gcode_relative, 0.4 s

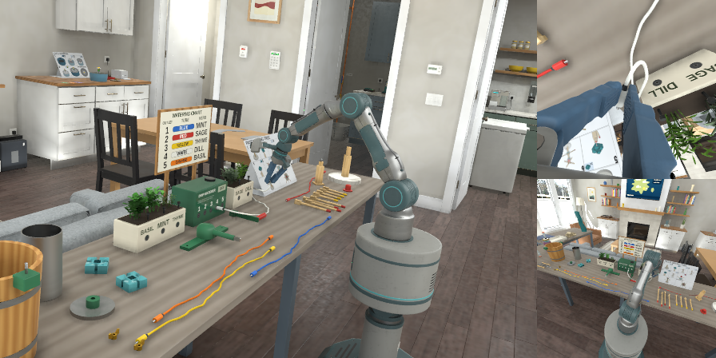R 680 -119 116, 32 -2 -95, 66 73 21, 10. Base. Camera -354 2008 743, 42 -87 -25, -88 -46 11

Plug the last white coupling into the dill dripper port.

G91 G1 X0.9 Y39.7 Z-32.9 A8.1 B6.5 C29.8 S0.0
